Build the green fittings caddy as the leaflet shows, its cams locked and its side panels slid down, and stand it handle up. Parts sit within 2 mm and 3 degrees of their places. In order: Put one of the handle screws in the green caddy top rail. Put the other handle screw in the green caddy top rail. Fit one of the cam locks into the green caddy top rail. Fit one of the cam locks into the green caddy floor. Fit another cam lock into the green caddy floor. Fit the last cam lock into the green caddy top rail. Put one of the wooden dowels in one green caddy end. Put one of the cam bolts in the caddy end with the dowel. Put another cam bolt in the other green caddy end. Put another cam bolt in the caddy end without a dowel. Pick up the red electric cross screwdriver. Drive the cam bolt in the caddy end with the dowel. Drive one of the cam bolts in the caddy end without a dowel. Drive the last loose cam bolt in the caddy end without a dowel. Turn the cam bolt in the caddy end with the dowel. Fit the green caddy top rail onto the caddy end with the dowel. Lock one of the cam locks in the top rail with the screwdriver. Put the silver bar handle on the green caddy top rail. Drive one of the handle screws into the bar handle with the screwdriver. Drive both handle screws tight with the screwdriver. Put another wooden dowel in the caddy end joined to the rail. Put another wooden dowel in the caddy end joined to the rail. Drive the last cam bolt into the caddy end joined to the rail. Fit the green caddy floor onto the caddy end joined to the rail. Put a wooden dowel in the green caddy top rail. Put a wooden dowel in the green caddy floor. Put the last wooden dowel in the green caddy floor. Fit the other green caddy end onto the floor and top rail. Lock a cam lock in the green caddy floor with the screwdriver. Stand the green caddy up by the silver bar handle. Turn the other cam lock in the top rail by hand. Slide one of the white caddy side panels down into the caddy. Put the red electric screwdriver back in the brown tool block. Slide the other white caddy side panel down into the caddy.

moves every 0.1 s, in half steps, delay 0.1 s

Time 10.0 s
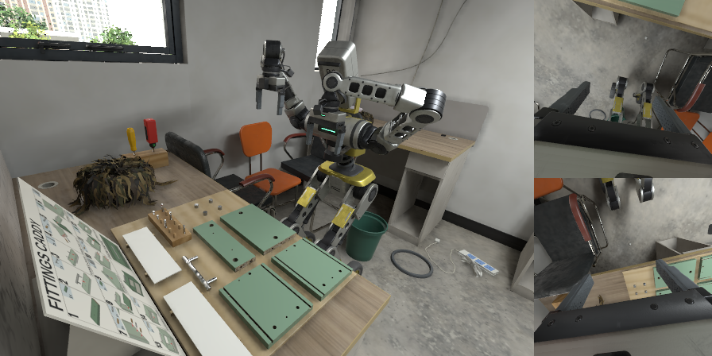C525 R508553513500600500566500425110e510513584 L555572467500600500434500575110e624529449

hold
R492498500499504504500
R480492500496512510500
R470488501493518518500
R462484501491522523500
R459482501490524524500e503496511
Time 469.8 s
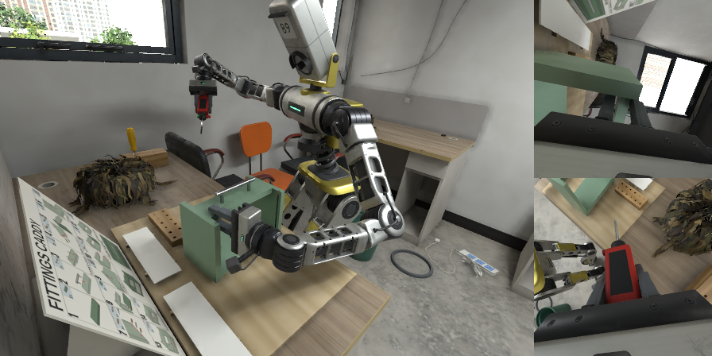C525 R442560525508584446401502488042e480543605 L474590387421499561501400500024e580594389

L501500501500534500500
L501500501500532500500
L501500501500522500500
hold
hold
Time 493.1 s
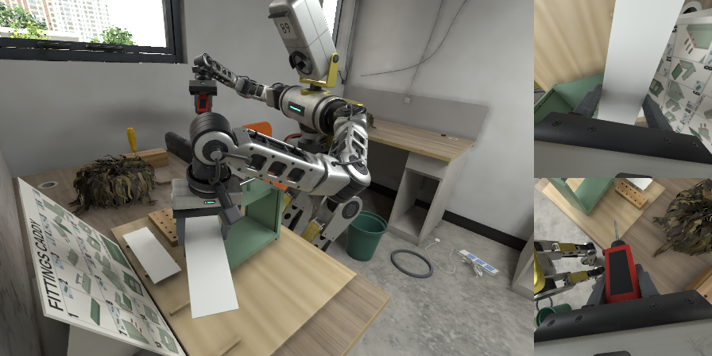C525 R442560525508584446401502488042e480543605 L476582354485597520406492468069e545555372

L498486544515528519500
L499488548517526520500
L502490548517526520500
L504490547515524521500
L504488547515522524500
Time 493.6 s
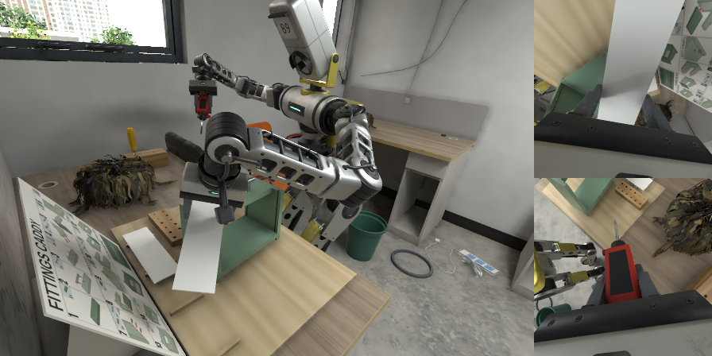C525 R442560525508584446401502488042e480544605 L476578366475589538403477491069e550557371

L505486545515520524500
L507484544517520526500
L509482541517520528500
L511480540517516528500
L512480538517514528500
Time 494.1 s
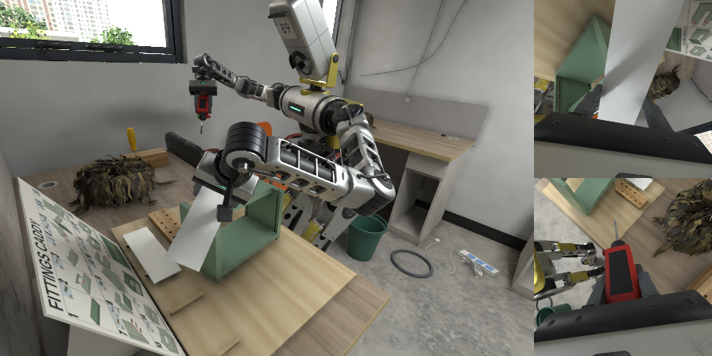C525 R442560525508584446401502488042e480544605 L477575378465575556411455505069e559562370

L514480534515514530500
L517480531514512531500
L519480528512510533500
L522480526512506533500
L525480523511504534500
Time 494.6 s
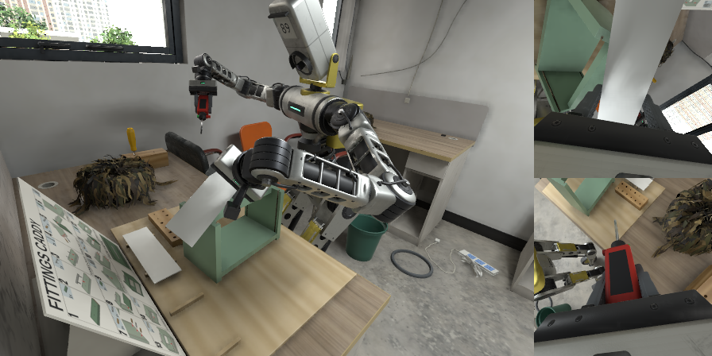C525 R442560525508584446401502488042e480544605 L481569388453555570429430507069e571565371

L527480519511502534500e559508512
L527482519510502535500
L528490520507500535500
L532496522505498534500
L534502523502496534500
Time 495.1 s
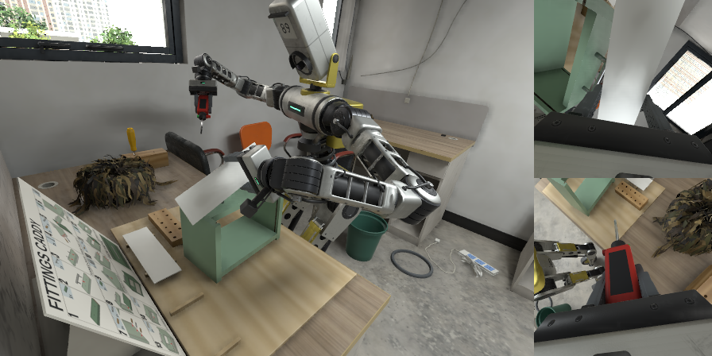C525 R442560525508584446401502488042e480543605 L488564394440531574455411501069e586568375

L535508524501492535500
L535512524500490534500
L536518526497490534500
L535526524497490531500
L529532522498490527500
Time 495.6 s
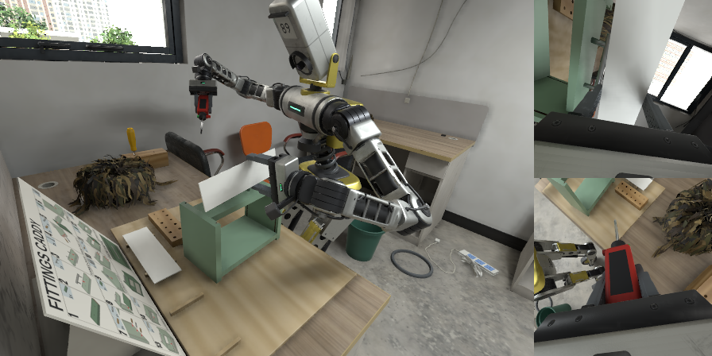C525 R442560525508584446401502488042e480543605 L497567400428509569487401499069e597589391

L518538513498494516500e518532553
L506540506e508514526
L501526501500502500500e503504509
L500508500
hold
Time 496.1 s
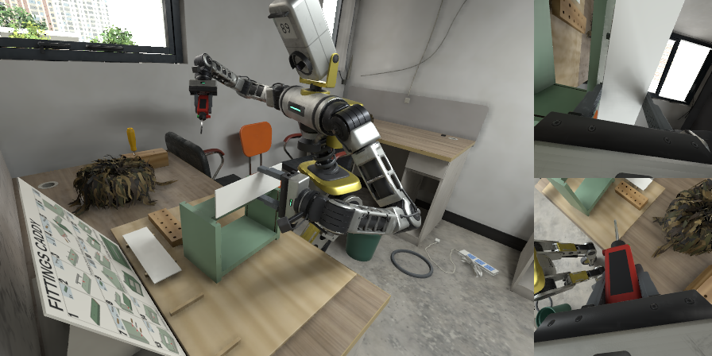C525 R442560525508584446401502488042e480543605 L502575403425500566500400500069e601597404

hold
hold
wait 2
L499508499
L499514499
L499510499
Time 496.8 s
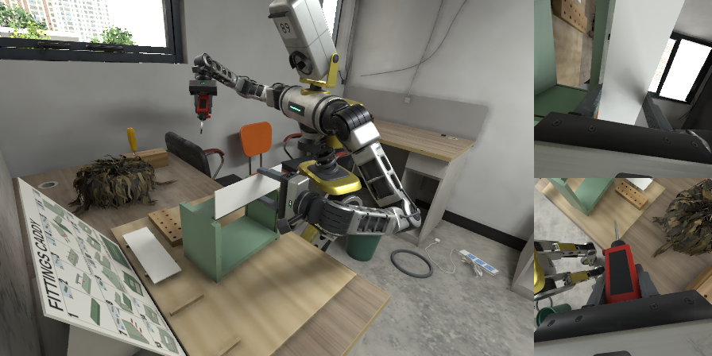C525 R442560525508584446401502488042e480543605 L501577403425500566499400500069e601597404

L500504500
hold
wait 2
L501502499
L501506499
L500506500
